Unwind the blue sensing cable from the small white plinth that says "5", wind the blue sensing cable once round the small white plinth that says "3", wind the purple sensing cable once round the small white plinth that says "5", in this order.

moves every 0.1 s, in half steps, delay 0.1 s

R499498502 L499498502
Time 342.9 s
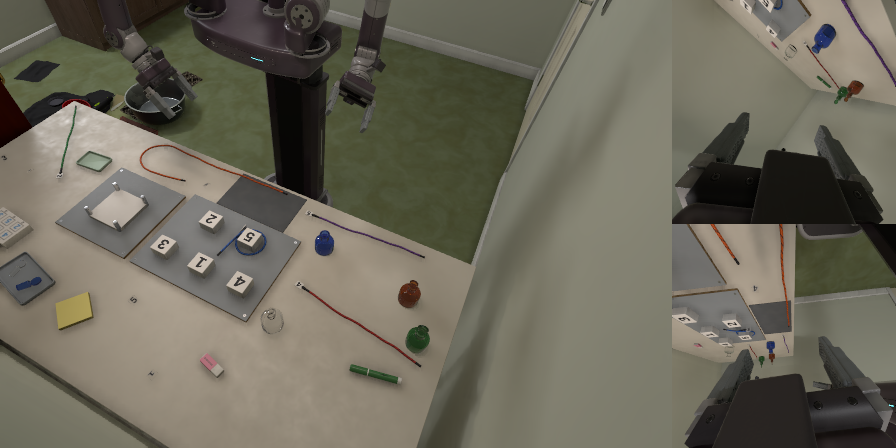C552 R397685499559576472538504592094e371574529 L514668468475529408590542489094e525583524

B502504505
B507513518
B514525534
B520536548
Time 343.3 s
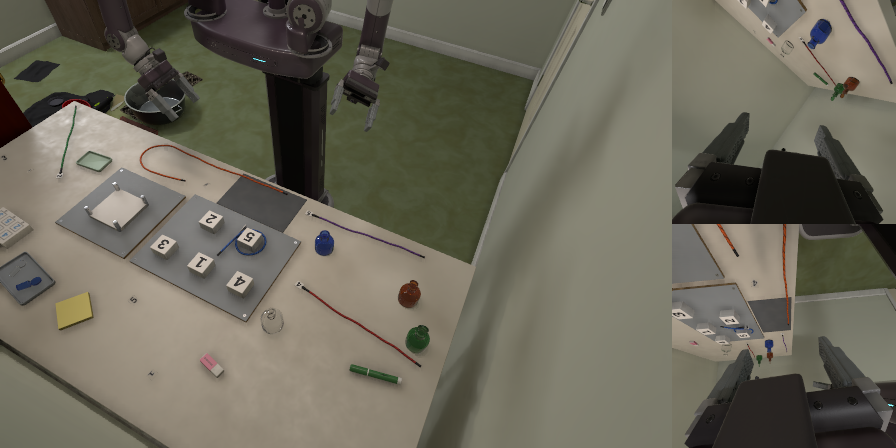C552 R404685493561575475533505594094e376574519 L522667468481529406591542494094e531583522

B524545558
B525549564
B525549565
B523545560
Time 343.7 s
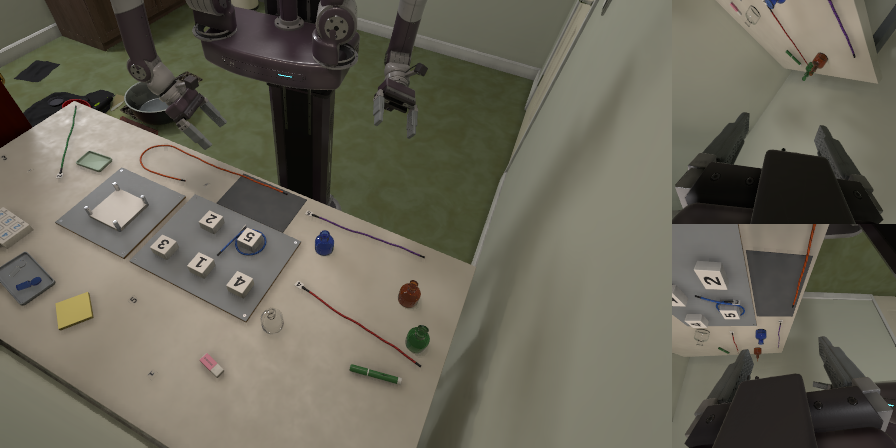C552 R434685464564576488515504599094e401574486 L555669462498530404590542511094e552583519

B520538550
B514527536
B508515520
hold
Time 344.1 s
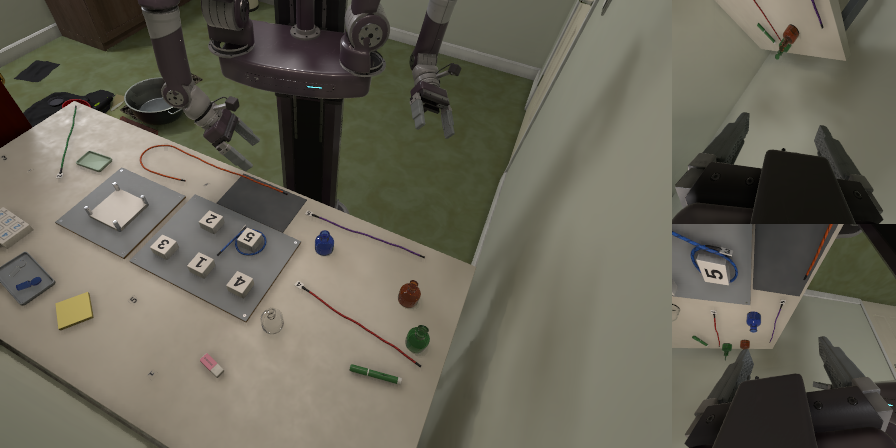C552 R455685451564576495503504600094e419573469 L576669463509529405588542522094e565583520

hold
hold
R503500499
hold
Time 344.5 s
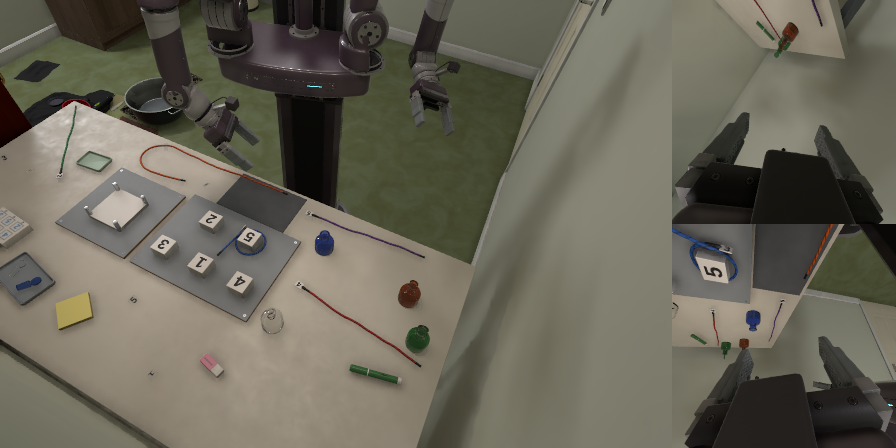C552 R454685452565576495503504600094e419574469 L574668464510529405588542522094e565583519

hold
hold
hold
R493500496497492501497 L510498501502496501500
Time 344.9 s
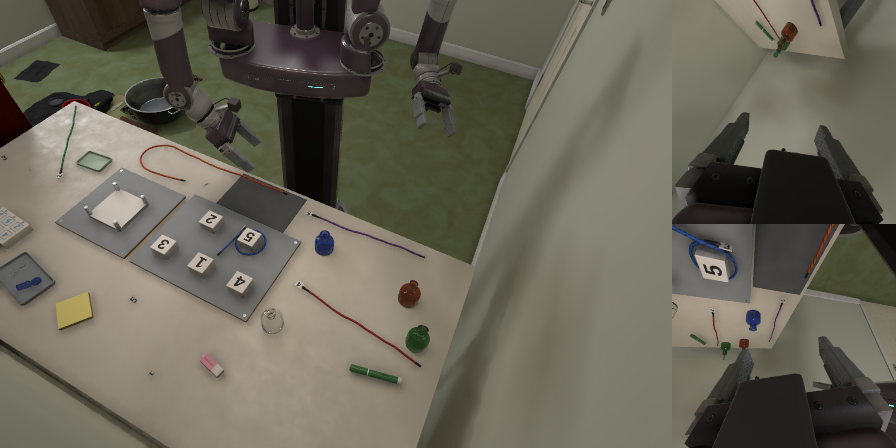C552 R454685451565576495503504600094e419574469 L575668463509529405588542522094e565583519

R492502485496484507500 L532500499503488503497
R484506470493472515490 L559502499506478506500
R476512457490458520481 L586504499512468510495
R463522445485452527500 L609506498512456514500
